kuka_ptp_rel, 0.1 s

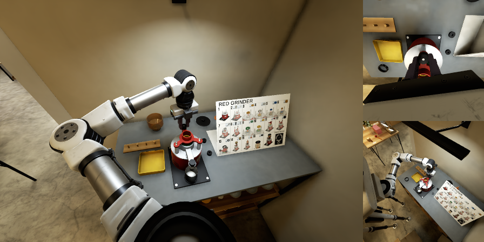R joints -60 96 78 114 80 99 96, 679 21 198, 0 0 -100, 48 -88 0, 25. Torso joints 637. Base. Head 4 44. Camera 252 5 633, 72 5 -69, 6 -100 0

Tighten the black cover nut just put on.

GRIP(43.0)
